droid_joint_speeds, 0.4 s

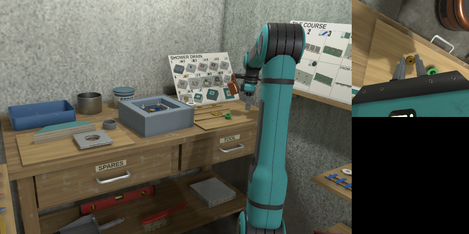R joints 39 6 103 0 71 -78, 562 -403 65, 0 0 -100, -63 77 0, 24. Camera -466 682 517, 79 -51 -34, -53 -85 3

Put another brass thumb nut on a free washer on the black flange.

[-0.31, -0.10, -0.06, 0.00, 0.16, -0.58, 0.88]
